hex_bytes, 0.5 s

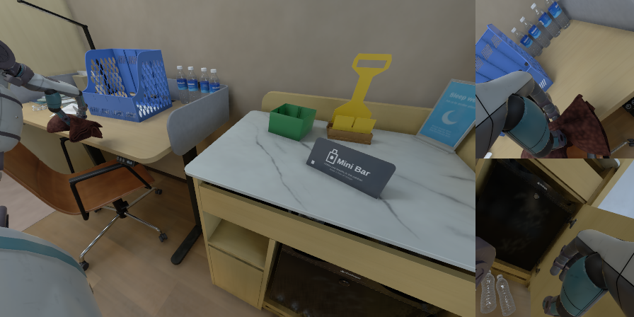R 243 786 -193, 28 91 32, 58 -42 70, 40, tips 21 28 153, 30 88 154, 6 88 155. L -612 257 642, -16 98 11, -47 2 -88, 14, tips 24 -36 154, 30 -71 156, 6 -70 155. Base. Head 40 34. Camera 1229, 0 56 83, 100 0 0

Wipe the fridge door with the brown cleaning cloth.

800800800800800800A98800800800800800800800800800C1CBB597C74A5F5A09FFD8067F47F67F880D8038068127FD800800800800800
